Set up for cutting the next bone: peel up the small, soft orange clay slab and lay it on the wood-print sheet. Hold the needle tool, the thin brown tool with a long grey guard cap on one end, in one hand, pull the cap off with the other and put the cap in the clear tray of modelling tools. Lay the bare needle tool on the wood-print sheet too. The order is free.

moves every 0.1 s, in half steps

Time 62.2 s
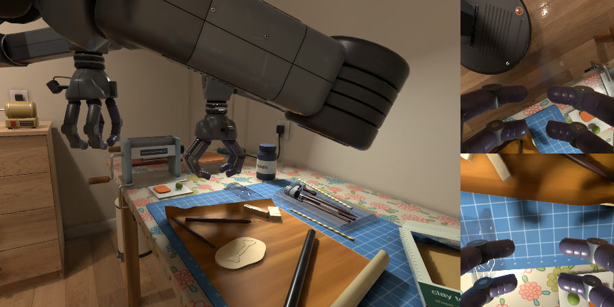C513 R488556424500600500411500453046t522467656i522533656m478533656r478467656e531500327 L421532398501600501498499600019t522519656i522481656m478481656r478520655e320479431

R401500530500502500500 L428490510
R401504530500502500500 L453494505
R401510530 L479498503
R407516527500502500500
R418518522
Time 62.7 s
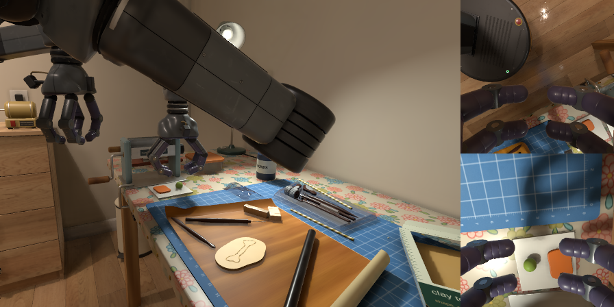C513 R462558432501600499410500455046t522467656i522533656m478533656r478467656e520511346 L410531400501600500498500600019t522519656i522481656m478481656r478520655e308478428

R433516518502502502500
R454512513
R473506508
R490502503
hold
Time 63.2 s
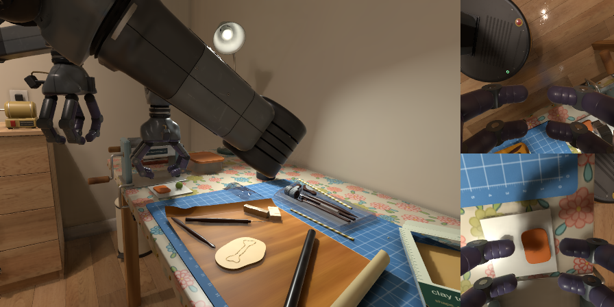C513 R450561436500600500410500456046t522467656i522533656m478533656r478467656e514515353 L410531400500600500498500600019t522519656i522481656m478481656r478520655e308478428

hold
hold
R500522500
R500544502500502500500
R500550500
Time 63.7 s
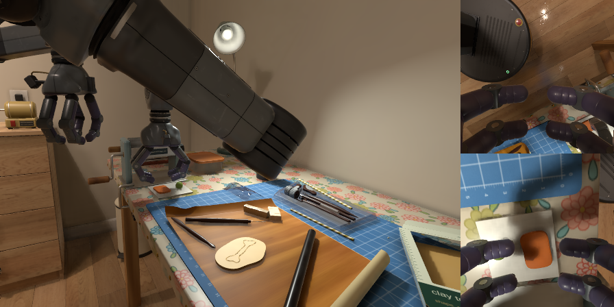C513 R450564436500600500410500456046t522467656i522533656m478533656r478467656e513516352 L410531400500600500498500600019t522519656i522481656m478481656r478520655e308478428

R500544500
R500532500
R500520500
R500510500
hold
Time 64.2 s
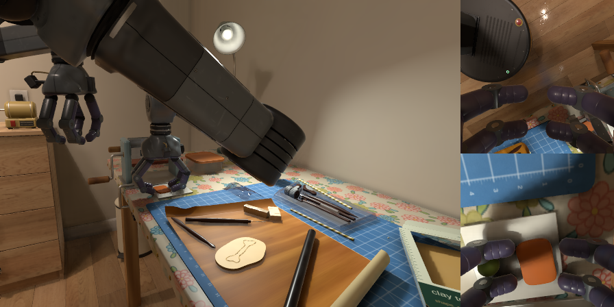C513 R450573436500600500410500457046t522467656i522533656m478533656r478467656e513518351 L410531400500600500499500600019t522519656i522481656m478481656r478520655e308478428

hold
Rt500505500i500495500m500495500r500505500
hold
Ri500499500m500495500r500505500
Rt500502500i500500499m500496500r500505500
Rt500502500m500497500
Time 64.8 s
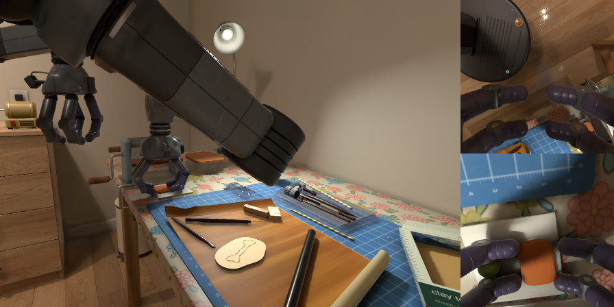C513 R450573436500600500410500457040t522472656i522532656m478528656r478473656e513518351 L410531400500600500499500600019t522519656i522481656m478481656r478520655e308478428

Rt500502500
Rt500498500i500499500m500499500
Rt500500499i500495499m500496499r500503499
Rt500501499i500493498m500495498r500505498
hold
R502498500t500502500m500496499
R502488500t500502500m500496499r500504499
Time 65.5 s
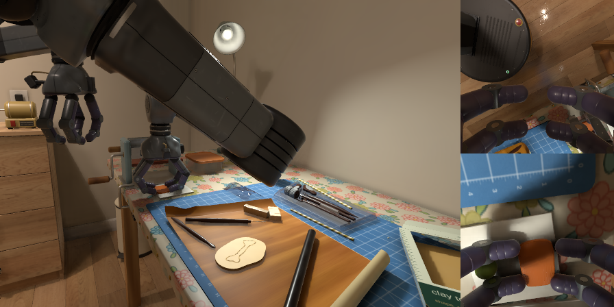C513 R450573436500600500410500457036t522473655i522529655m478524655r478477655e513518351 L410531400500600500498500600019t522519656i522481656m478481656r478520655e308478428

R500476500r500503500
R498468500t500502500r500503500
R498468500t500502500i500498501m500496500r500503500
R500472500t500500501i500499502m500504502r500496501
R502482500
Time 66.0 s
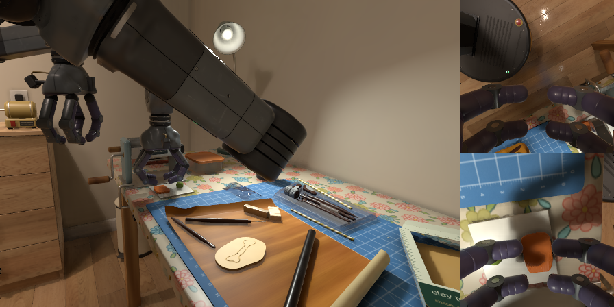C513 R450566436500600500410500457029t522476655i522525655m478521655r478480655e514516352 L410531400500600500498500600019t522519656i522481656m478481656r478520655e308478428

R500492500
hold
hold
R500500500
Ri500501500
Rt500492500i500508500m500508500r500492500
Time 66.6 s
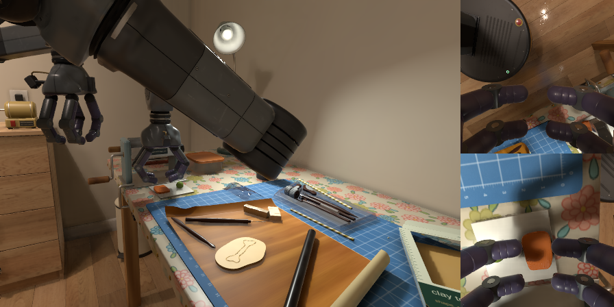C513 R450565436500600500410500457031t522475656i522525656m478525656r478475655e514516352 L410531400500600500498500600019t522519656i522481656m478481656r478520655e308478428

R500502502497498504500
R500506502m500506500
R500508502
R498512500
R498518500
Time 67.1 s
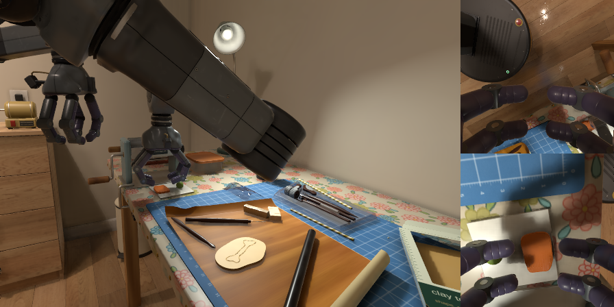C513 R450567436498600499410498456046t522467656i522533656m478532656r478468655e513517352 L410531400500600500498500600019t522519656i522481656m478481656r478520655e308478428

R500522500
R500522500
R500520500
R500516500
R500510498
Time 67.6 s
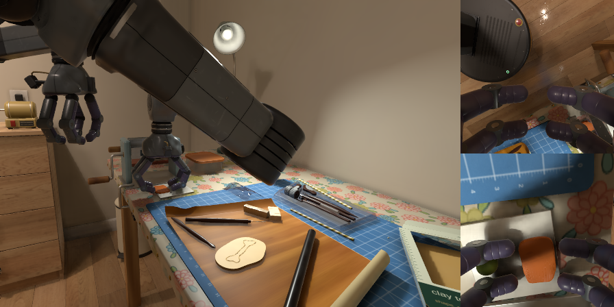C513 R450572437498600499410498456046t522467656i522533656m478532656r478468655e513518351 L410531400500600500498500600019t522519656i522481656m478481656r478520655e308478428

hold
hold
Ri500499500m500499500
Rt500504500i500495500m500495500r500505500
hold
Rt500505500i500496500
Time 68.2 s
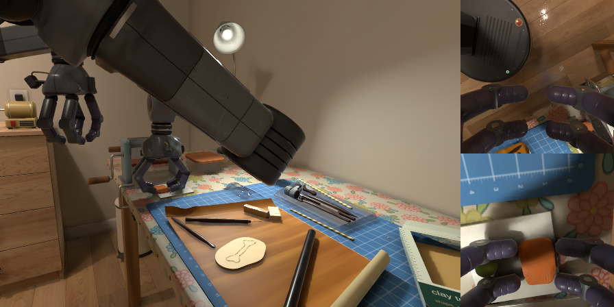C513 R450573436498600499410498456040t522470656i522529656m478529656r478471655e513518351 L410531400500600500498500600019t522519656i522481656m478481656r478520655e308478428

Rt500501500i500498499m500498499
Rt500502500i500499500m500499500
Rt500499500i500497499m500497499r500502500
Rt500501499i500494498m500494498r500505498
R500502500502500498500t500501500i500499500m500498500r500501500
Ri500502501m500502501r500499501
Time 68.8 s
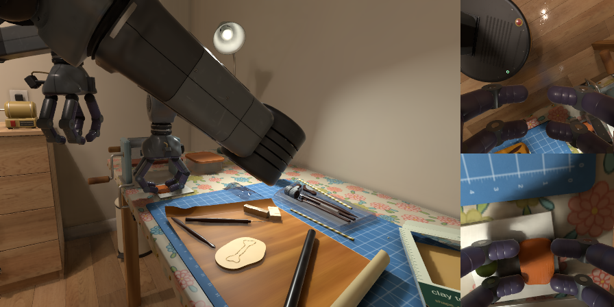C513 R450573436499600500410499456032t522473655i522524655m478524655r478475655e513518351 L410531400500600500499500600019t522519656i522481656m478481656r478520655e308478428

R500502500500500498500
Ri500503501
Ri500501500
Rt500501500i500499500m500499500r500501500
hold
R500500500500500502500t500503499i500495498m500495498r500505498
Rt500503499
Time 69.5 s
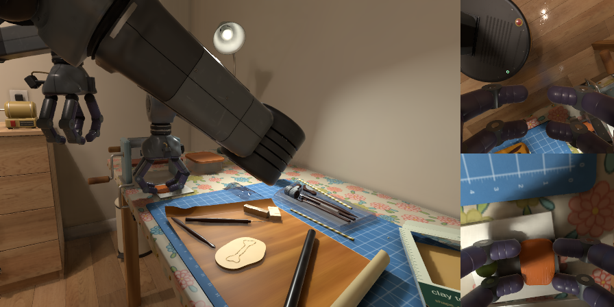C513 R450573436499600500410499456033t522474655i522526656m478526656r478475656e513518351 L410531400500600500499500600019t522519656i522481656m478481656r478520655e308478428

Rt500503499m500496498
Rt500503499i500497499m500497499r500503499
Rm500497499
R500500500500500498500i500497499m500497499
Rt500502500m500496500r500503500
Rt500502500i500497500
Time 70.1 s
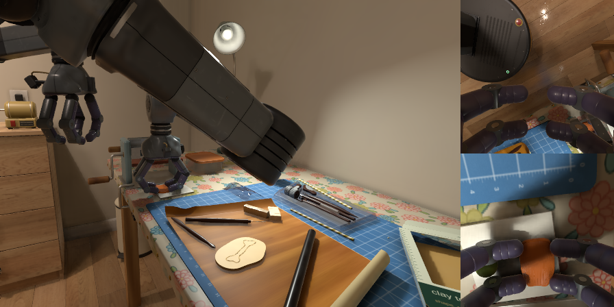C513 R450573436499600500410499456027t522477655i522523654m478523655r478478654e513518351 L410531400500600500498500600019t522519656i522481656m478481656r478520655e308478428

Rm500496499r500503499
Rm500498499r500502499
R500498500i500499500r500502500
R500494500t500501500m500499500r500501500
R500488500
R500484500r500501500
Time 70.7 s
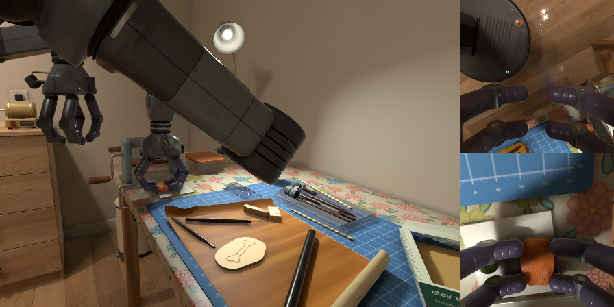C513 R450571436499600500410499456026t522477655i522522655m478522655r478478655e513518351 L410531400500600500498500600019t522519656i522481656m478481656r478520655e308478428

R500480500t500501500m500499500
R500476500
R500474500
R500474500
R500482500i500500501
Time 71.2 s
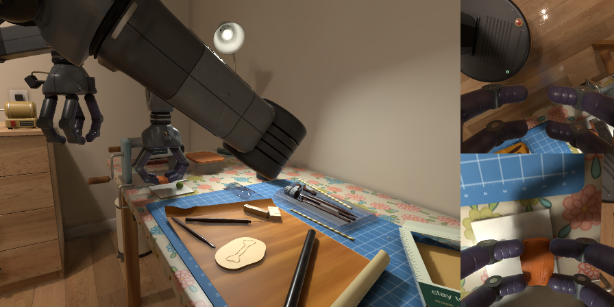C513 R450565436500600500410500456026t522477656i522522655m478522656r478478656e514516353 L410531400500600500499500600019t522519656i522481656m478481656r478520655e308478428

hold
hold
R502498498
R520494487500498498500m500499500
R541490472
R563486455500496500500
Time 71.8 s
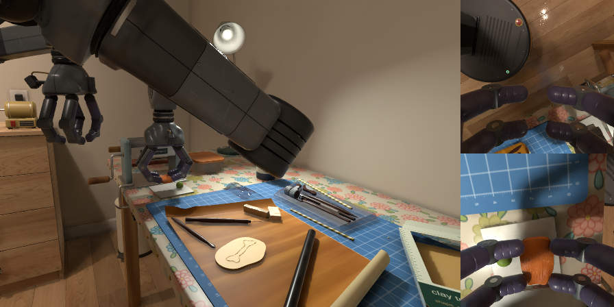C513 R455563434500600500410500455026t522478656i522523656m478522656r478478656e517514349 L410531400500600500499500600019t522519656i522481656m478481656r478520655e308478428

R577486445500494502500
R586490440500494502500
R586494440498494500500
R586498440498492500500
R586500440498492500500
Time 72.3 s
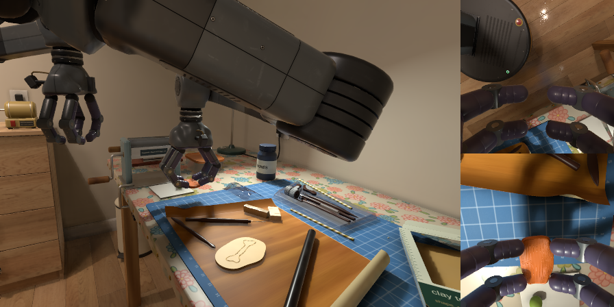C513 R477561417500600500414500450026t522478656i522523656m478522656r478478656e531500326 L410531400500600500498500600019t522519656i522481656m478481656r478520655e308478428

R586500438500494500500
R586498440500494500500
R585498442498494500500
R583500441498494500500
R581500441500494500500
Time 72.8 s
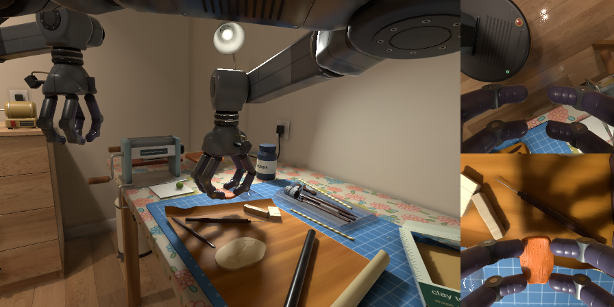C513 R498561402500600500417500445026t522478656i522523656m478522656r478478656e537471304 L410531400500600500499500600019t522519656i522481656m478481656r478520655e308478428

R581500441500494502500
R583498441500494502500
R586500440500494500500
R583510441500496500500
R577524447500496500500
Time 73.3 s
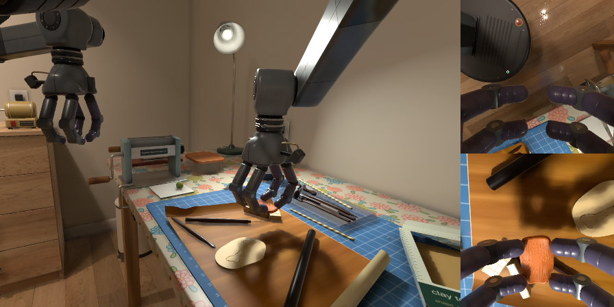C513 R523562384500600500420500440026t522478656i522523656m478522656r478478656e530442293 L410531400500600500498500600019t522519656i522481656m478481656r478520655e308478428

R554540463500496500500
R525550483
R507546495
R500532498
R498514500
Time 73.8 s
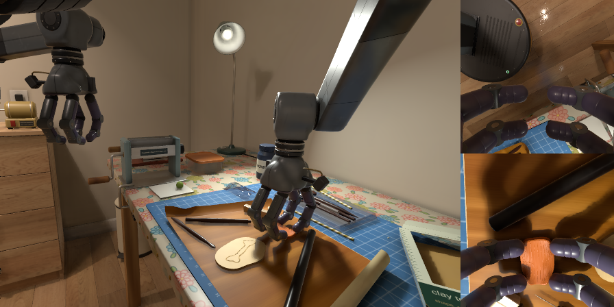C513 R531573379500600500421500438026t522478656i522523656m478522656r478478656e531444293 L410531400500600500499500600019t522519656i522481656m478481656r478520655e308478428

hold
hold
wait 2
Rt500499500i500501500m500501500r500499500
Rt500495500i500504500m500505500r500495500
Rt500492500i500507500m500508500r500491500
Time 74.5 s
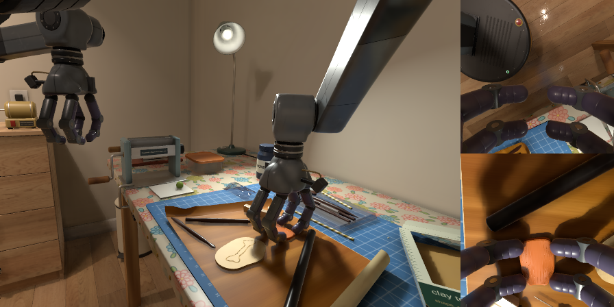C513 R530573379500600500421500439029t522476656i522524656m478523656r478477656e531444293 L410531400500600500499500600019t522519656i522481656m478481656r478520655e308478428

Rt500493500i500507500m500508500
Rm500505500
hold
R500480500
R500456498
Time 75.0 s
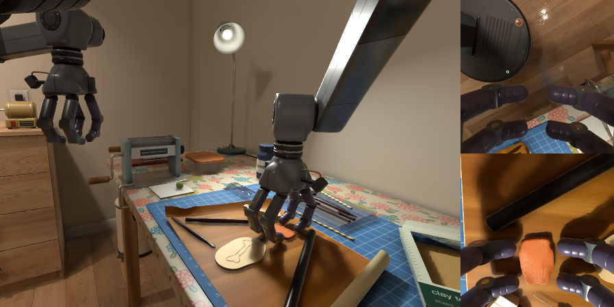C513 R530573379500600500421500439043t522469656i522531656m478531656r478469656e531443293 L410531400500600500499500600019t522519656i522481656m478481656r478520655e308478428

R492434487
R478420469e461436460
R470420453
R466428444
R469442449
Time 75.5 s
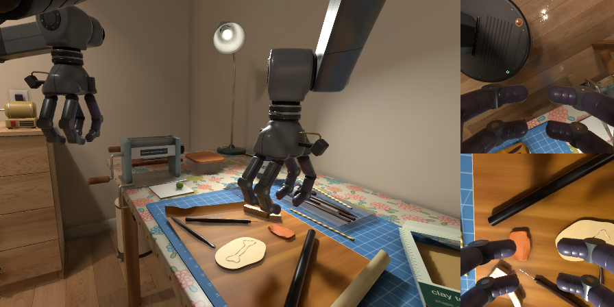C513 R526554371501600501421501439043t522469656i522531656m478531656r478469656e519426282 L410531400500600500498500600019t522519656i522481656m478481656r478520655e308478428

R476456460
R485476478
R495492491
hold
hold
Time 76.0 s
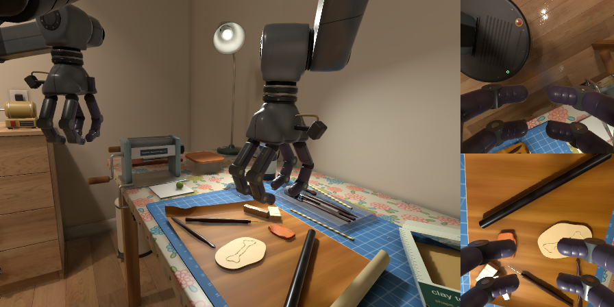C513 R521546364500600500421501439043t522469656i522531656m478531656r478469656e512420277 L410531400500600500499500600019t522519656i522481656m478481656r478520655e308478428

hold
hold
hold
hold
hold
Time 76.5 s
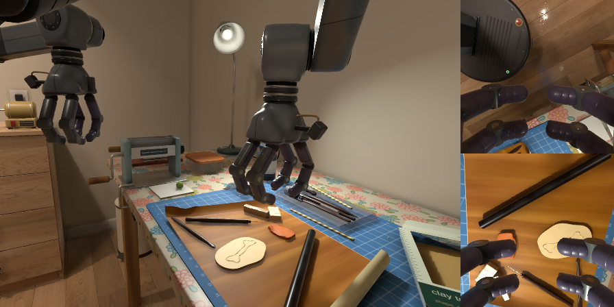C513 R521546364500600500421500439043t522469656i522531656m478531656r478469656e512420277 L410531400500600500499500600019t522519656i522481656m478481656r478520655e308478428

hold
hold
hold
hold
hold
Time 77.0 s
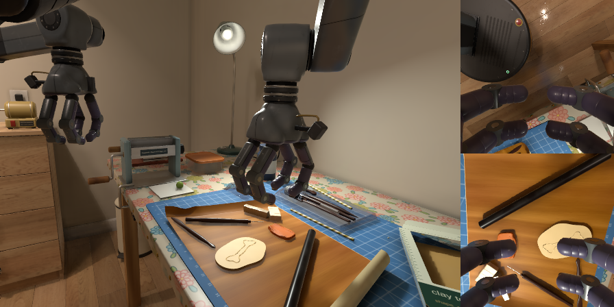C513 R521546364500600500421500439043t522469656i522531656m478531656r478469656e512420277 L410531400500600500499500600019t522519656i522481656m478481656r478520655e308478428

done
